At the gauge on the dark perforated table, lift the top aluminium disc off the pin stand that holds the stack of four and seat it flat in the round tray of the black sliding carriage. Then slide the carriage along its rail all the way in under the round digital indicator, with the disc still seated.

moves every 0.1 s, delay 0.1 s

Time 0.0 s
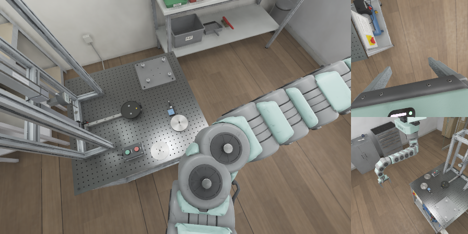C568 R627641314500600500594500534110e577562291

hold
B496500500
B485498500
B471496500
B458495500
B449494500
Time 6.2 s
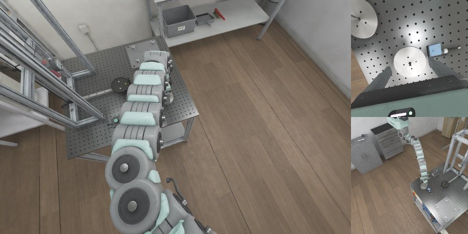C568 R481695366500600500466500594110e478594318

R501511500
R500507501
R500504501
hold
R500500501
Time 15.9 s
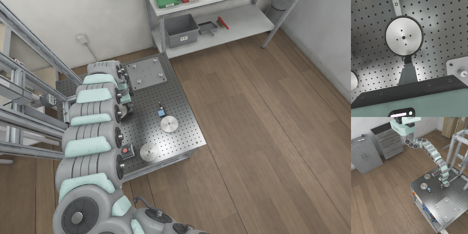C568 R427686343492600497466500594000e445583300

R458501484495500512500e496501500
R455501482495500513500e495507498
R452501482495500514500e496506501
R453502482495500514500e497503505
R453501483495500514500e496505505
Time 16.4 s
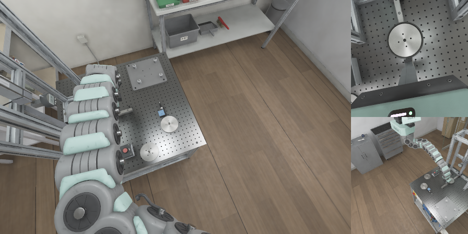C568 R404687334470595489466500594000e443584301

R453501482495500514500e495508503
R457501484495500513500e494512500
R460501485496500512500
R468501488497500509500
R476500491498501507500
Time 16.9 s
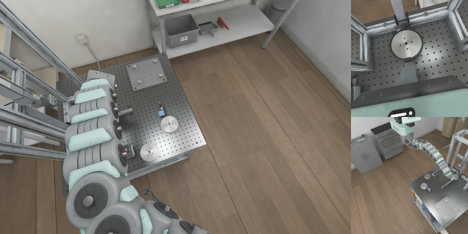C568 R383688327451586482465500594000e439591301

R485500494
R491500497
R495500498
R496500499
hold
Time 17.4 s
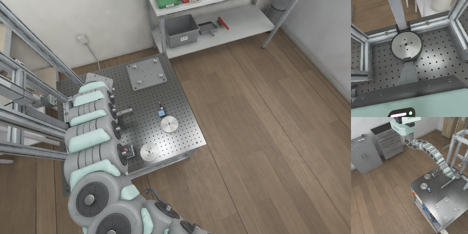C568 R378688325449584482466500594000e438592300

R498501499
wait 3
R496501498
hold
R499500500
R499500499
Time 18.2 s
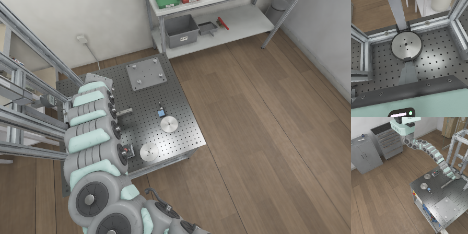C568 R378688325449584482466500594000e438592300

hold
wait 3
R500500499
R503500500
R509499502500500499540
R519496507501500495540
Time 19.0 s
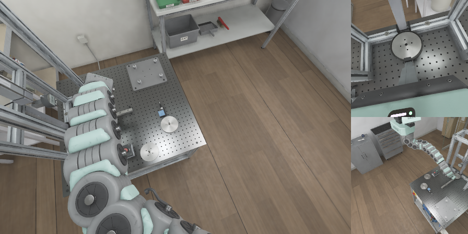C568 R379688325449584482466500594000e439591300

R525491509502499492540
R526485510504499489540e499477496
R525482510505500486540e492481486
R524481509505500485540e488490480
R524480510505500485540e487495479
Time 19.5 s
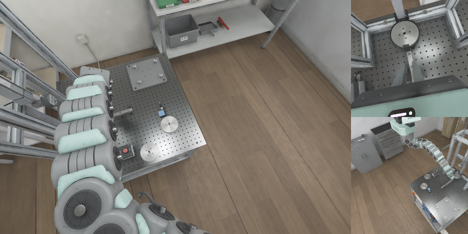C568 R391681329464592487466500594026e438582296

R523480509504500488540e492497484
R520483507503500491540
R515487506502500494540
R508491503501499496540
R504496502500500498540
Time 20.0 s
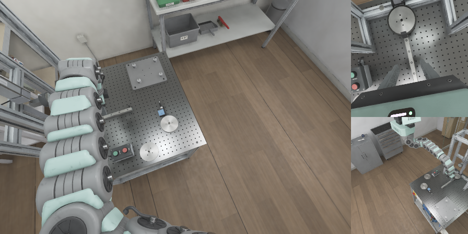C568 R401671333478597492466500594071e436578291

R502499501500500499534
hold
hold
hold
hold
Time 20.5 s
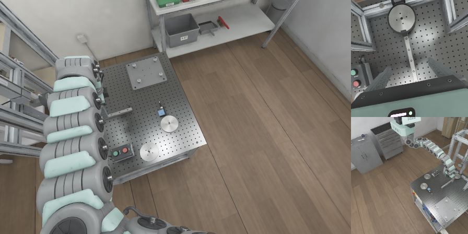C568 R401670333480598492466501594110e436578291

hold
hold
hold
hold
hold
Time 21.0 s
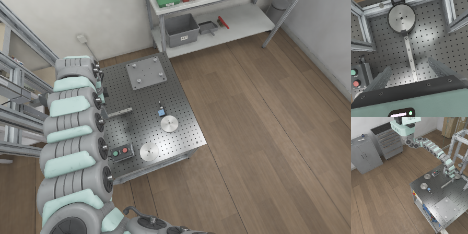C568 R402670333480598492466501594110e436578291

hold
hold
hold
hold
hold
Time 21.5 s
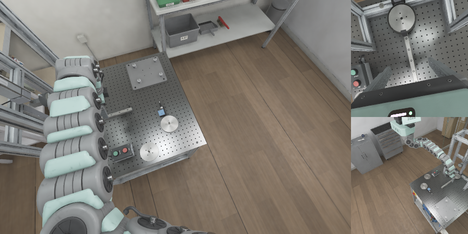C568 R402670333480598492466501594110e436578291

done
